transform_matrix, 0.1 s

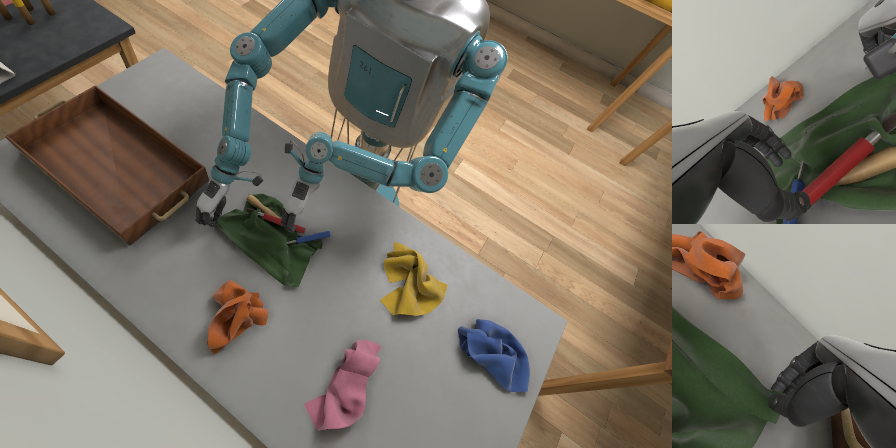R 684 -146 829, 14 0 -99, 99 0 14, 0, tips 16 43 122, 21 56 124, 5 57 124. L 554 47 896, 0 0 -100, -97 -26 0, 45, tips 15 -17 124, 21 -77 125, 4 -77 125. Base. Camera 949 357 1792, -44 -20 -87, -60 79 12
right matrix: -0.004 0.991 0.136 0.684 1.000 0.003 0.003 -0.146 0.003 0.136 -0.991 0.829; gripper: 0.000; thumb: 0.016 0.043 0.122; index: 0.021 0.056 0.124; middle: 0.005 0.057 0.124
left matrix: 0.257 -0.966 0.001 0.554 -0.966 -0.257 -0.003 0.047 0.003 0.000 -1.000 0.896; gripper: 0.045; thumb: 0.015 -0.017 0.124; index: 0.021 -0.077 0.125; middle: 0.004 -0.077 0.125
base: 0.000 0.000 0.000

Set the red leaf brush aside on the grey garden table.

right thumb: 0.017 0.047 0.120; index: 0.021 0.051 0.122; middle: 0.005 0.056 0.123
left matrix: 0.260 -0.965 -0.001 0.554 -0.965 -0.260 -0.004 0.047 0.003 0.002 -1.000 0.896; gripper: 0.044; thumb: 0.015 -0.018 0.124; index: 0.021 -0.075 0.125; middle: 0.004 -0.076 0.125
